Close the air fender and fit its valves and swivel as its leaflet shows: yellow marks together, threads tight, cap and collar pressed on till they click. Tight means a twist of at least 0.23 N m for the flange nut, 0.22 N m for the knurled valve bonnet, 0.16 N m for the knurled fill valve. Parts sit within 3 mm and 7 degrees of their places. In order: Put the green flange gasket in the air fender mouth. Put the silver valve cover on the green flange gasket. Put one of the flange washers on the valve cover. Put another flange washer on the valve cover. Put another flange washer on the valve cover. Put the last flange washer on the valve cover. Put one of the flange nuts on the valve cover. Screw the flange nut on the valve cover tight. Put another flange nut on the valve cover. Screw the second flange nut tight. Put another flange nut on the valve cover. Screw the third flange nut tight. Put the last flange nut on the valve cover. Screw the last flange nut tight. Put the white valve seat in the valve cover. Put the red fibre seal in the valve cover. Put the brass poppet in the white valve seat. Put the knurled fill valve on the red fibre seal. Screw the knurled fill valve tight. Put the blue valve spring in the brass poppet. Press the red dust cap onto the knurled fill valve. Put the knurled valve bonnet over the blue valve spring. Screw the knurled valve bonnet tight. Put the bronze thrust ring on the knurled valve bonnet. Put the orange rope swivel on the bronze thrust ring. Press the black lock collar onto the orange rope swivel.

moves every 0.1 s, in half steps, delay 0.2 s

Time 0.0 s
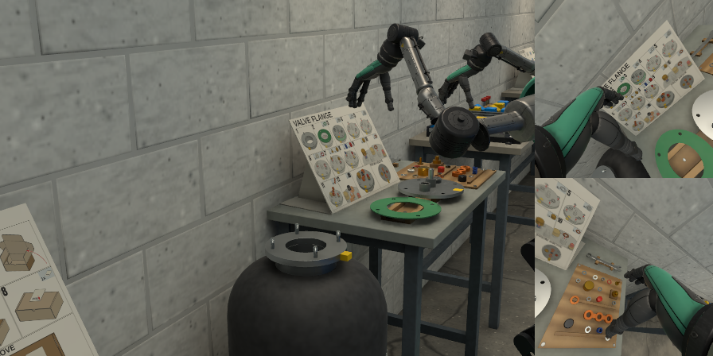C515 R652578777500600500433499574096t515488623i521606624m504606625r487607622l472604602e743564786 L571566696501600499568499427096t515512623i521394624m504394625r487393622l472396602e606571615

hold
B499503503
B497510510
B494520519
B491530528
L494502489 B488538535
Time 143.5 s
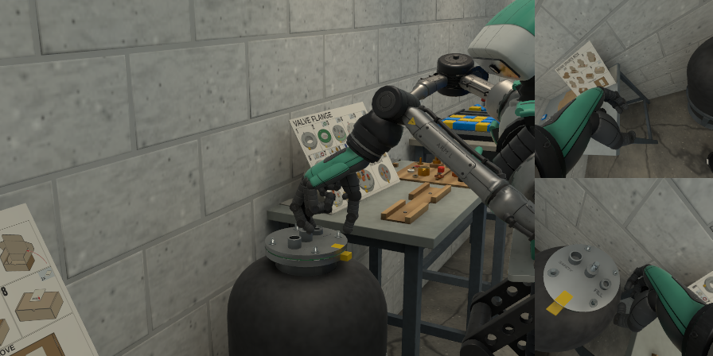C515 R541613628500600500409500543015t517526607i517568608m506544574r490540566l478539560e623544676 L524583495502600501598499478044t515483625i524424625m506423625r490460566l478461560e599577437

B494442476
B494439475
B493437474
B492436473
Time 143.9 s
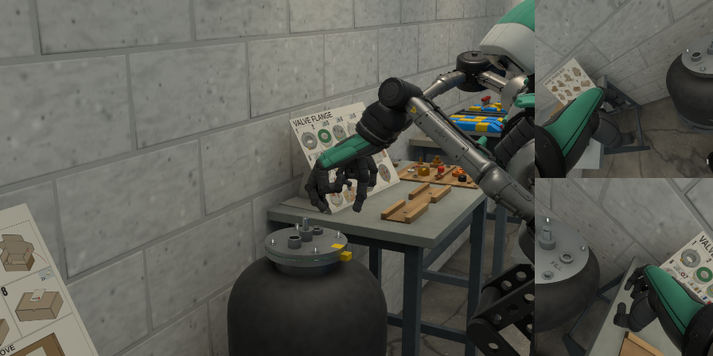C515 R557613654500600500412500548015t517526607i517568608m506544574r490540566l478539560e642544696 L531583523501600501596499472044t515483625i524424625m506423625r490460566l478461560e603577460

B492434473
B493433473
B493434472
B492434472
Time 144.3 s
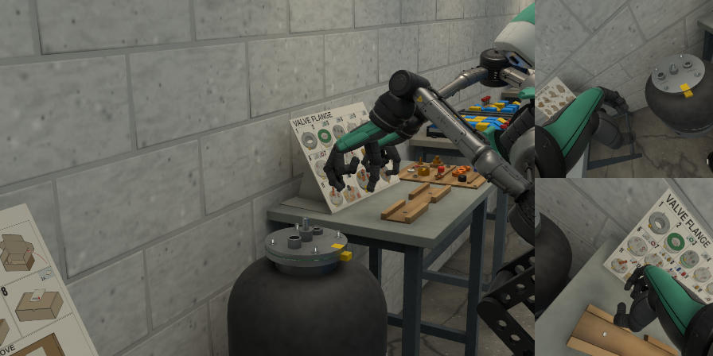C515 R578613684500600500416500555015t517526607i517568608m506544574r490540566l478539560e666544719 L542583554502600500594499465044t515483625i524424625m506423625r490460566l478461560e609577487

B492435473
B493436474
B493438474
B493439475
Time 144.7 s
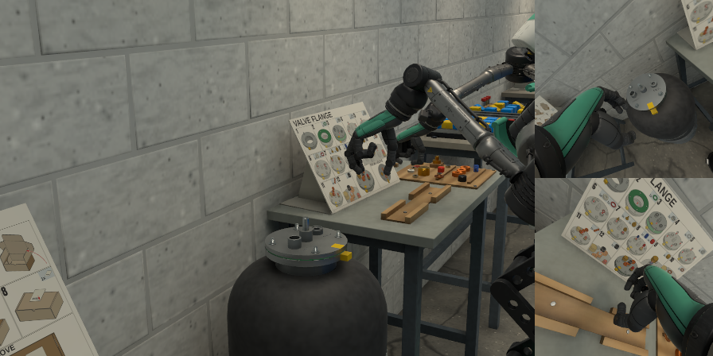C515 R602613713500600500421500561015t517526607i517568608m506544574r490540566l478539560e693544741 L556583586502600500591499458044t515483625i524424625m506423625r490460566l478461560e617577513

B494442476
B495445477
B495448479
B495451480
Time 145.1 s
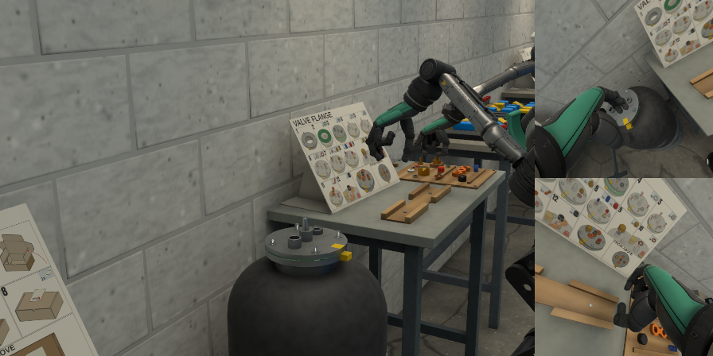C515 R626613737500600500426500567015t517526607i517568608m506544574r490540566l478539560e719544758 L571583615502600500587499451044t515483625i524424625m506423625r490460566l478461560e627577537

B495456482
B496460483
B496465486
B497470488
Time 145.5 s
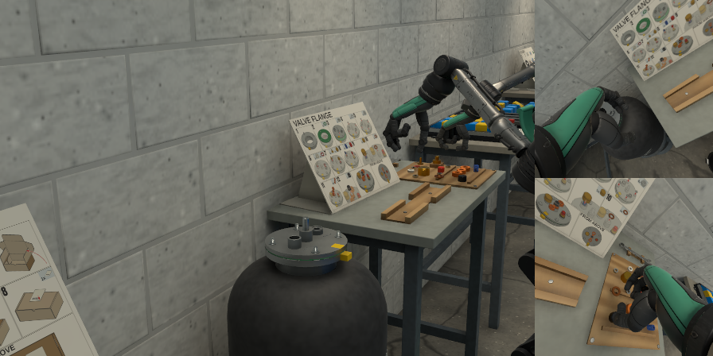C515 R647613756500600500430500571015t517526607i517568608m506544574r490540566l478539560e740544771 L585583637501600500584499446044t515483625i524424625m506423625r490460566l478461560e635577556

B497475490
B498479491
B499485494
B500491496
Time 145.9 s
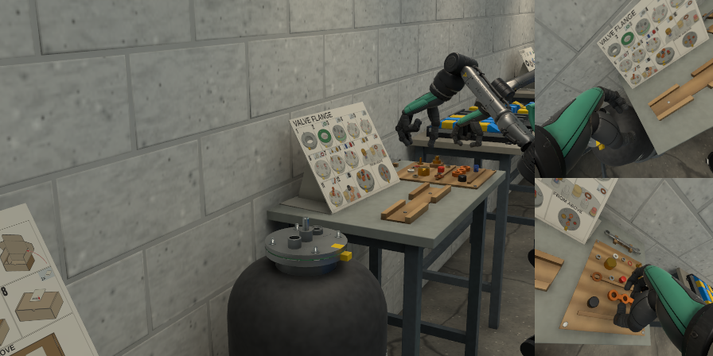C515 R660613767500600500432500574015t517526607i517568608m506544574r490540566l478539560e755544779 L594583650501600500582499443044t515483625i524424625m506423625r490460566l478461560e642577568

hold
hold
hold
hold
